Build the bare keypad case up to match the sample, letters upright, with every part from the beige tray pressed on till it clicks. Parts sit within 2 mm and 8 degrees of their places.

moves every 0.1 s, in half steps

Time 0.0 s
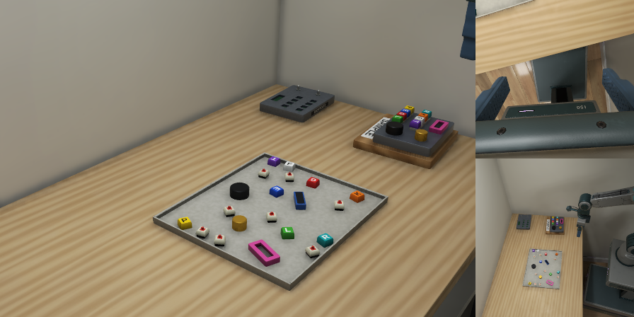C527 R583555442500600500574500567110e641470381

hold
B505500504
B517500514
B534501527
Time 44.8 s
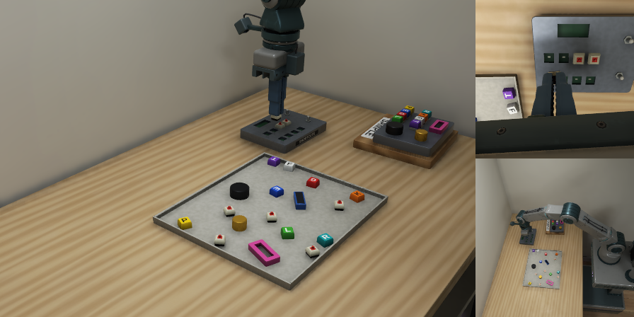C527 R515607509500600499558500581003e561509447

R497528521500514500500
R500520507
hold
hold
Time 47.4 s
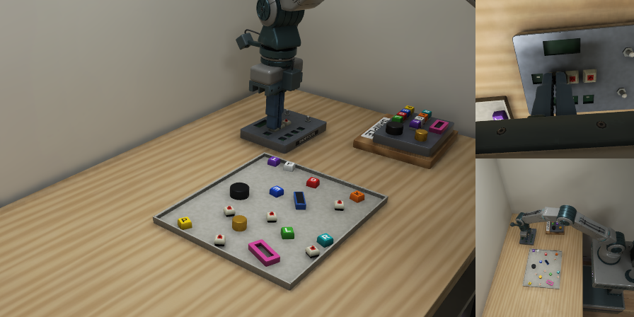C527 R515616512500600500563500578003e559514450

hold
hold
R500494500500500500510
R500494500500500500506
hold
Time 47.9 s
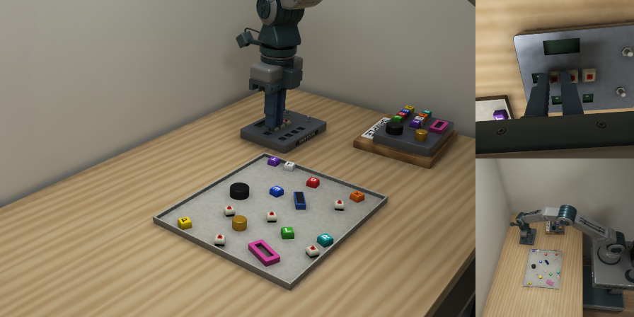C527 R515615512500600500563500578008e559514450

hold
hold
hold
R505484490500496500500
R510470475500492500500
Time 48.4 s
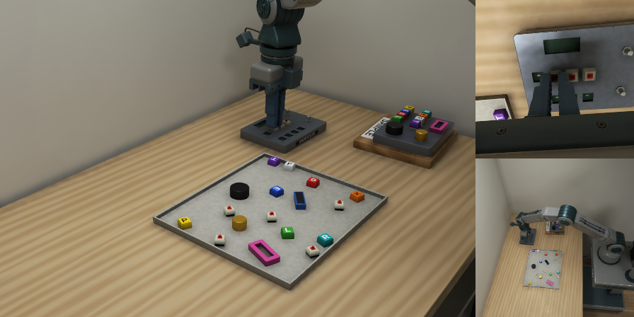C527 R515614511500600500562500578007e560513449

R519470442500486500500e512446456
R528484415500478500500
R531492398500474500500
R535494396500472500500
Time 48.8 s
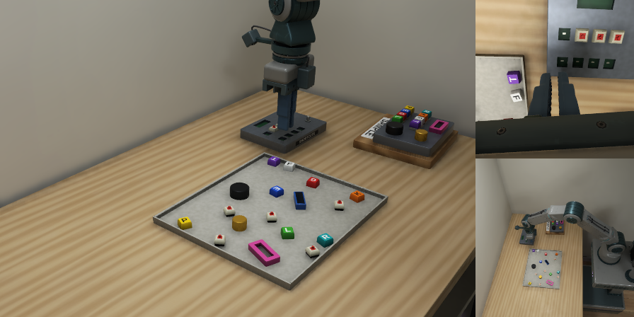C527 R521610496500600500551500586007e564500439

R535494396500472500500
R536496395499474498500
R536496395499474498500
R535498396499474498500
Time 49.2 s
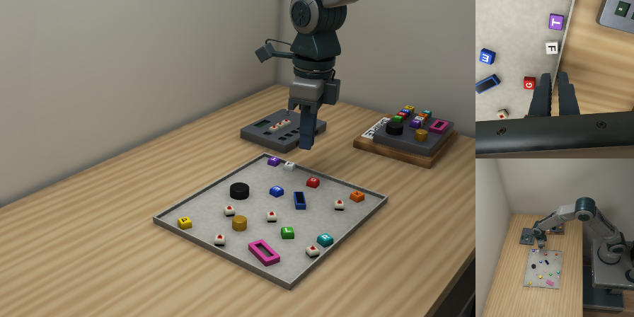C527 R528609474500600500533500594007e571489428

R534498399500474500500
R534498402500474500500
R530498411500476500500
R524500424499480498500
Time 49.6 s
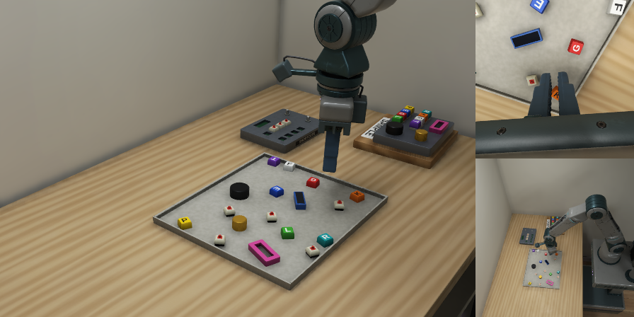C527 R535609453499600500515500599007e578482419

R518504447499486498500
R511506466499490498500
R505506485
R501502494
